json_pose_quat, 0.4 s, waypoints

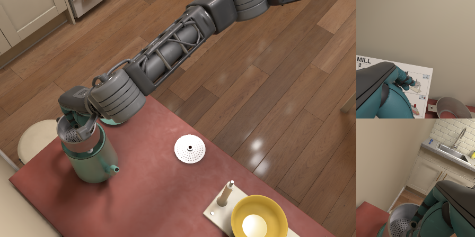R 584 -625 229, 20 -4 -98, 1 -100 5, 3, tips 15 34 123, 16 59 125, 7 45 63, -10 43 56. L 486 14 338, 23 -61 -76, -93 -38 2, 96, tips 15 12 123, 21 -106 124, 4 -106 125, -13 -107 122. Camera 705 -238 915, -37 -29 -88, -65 76 2
{"right": {"position": [0.584, -0.625, 0.229], "rotation": [0.023, 0.995, 0.005, 0.100], "gripper": 0.003, "thumb": [0.015, 0.034, 0.123], "index": [0.016, 0.059, 0.125], "middle": [0.007, 0.045, 0.063], "ring": [-0.010, 0.043, 0.056]}, "left": {"position": [0.486, 0.014, 0.338], "rotation": [0.202, 0.781, -0.521, 0.280], "gripper": 0.096, "thumb": [0.015, 0.012, 0.123], "index": [0.021, -0.106, 0.124], "middle": [0.004, -0.106, 0.125], "ring": [-0.013, -0.107, 0.122]}}

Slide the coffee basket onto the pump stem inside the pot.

{"right": {"position": [0.584, -0.625, 0.216], "gripper": 0.000, "thumb": [0.016, 0.043, 0.121], "index": [0.017, 0.050, 0.121]}}
